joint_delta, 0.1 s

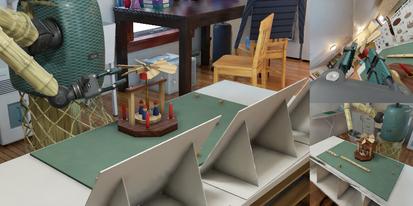R joints 147 55 -4 130 -100 63 67, 609 -247 234, 52 82 24, 51 -8 -86, 34. Torso joints 572. Base. Camera 1743 -1377 702, -61 72 -34, 77 64 -2

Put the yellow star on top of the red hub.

R529488461476493473509500 B500500500
